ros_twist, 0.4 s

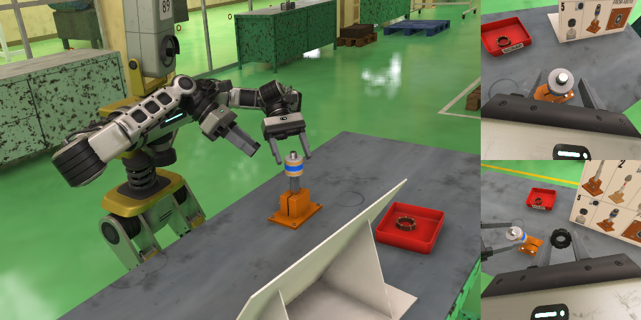R 453 -114 265, 74 20 -65, 36 -92 13, 37. L 475 51 177, 56 -50 -66, -67 -74 0, 72. Base. Camera 990 -915 663, -53 74 -40, 83 55 -9

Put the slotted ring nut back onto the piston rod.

right_twist: {linear: {x: 0.010, y: 0.067, z: -0.016}, angular: {x: -0.12, y: 0.31, z: 0.10}}
right_gripper: {position: 0.027}
left_twist: {linear: {x: -0.063, y: 0.067, z: 0.016}, angular: {x: 0.00, y: 0.00, z: 0.00}}
left_gripper: {position: 0.072}
cmd_vel: {linear: {x: 0.000, y: 0.000}, angular: {z: 0.000}}
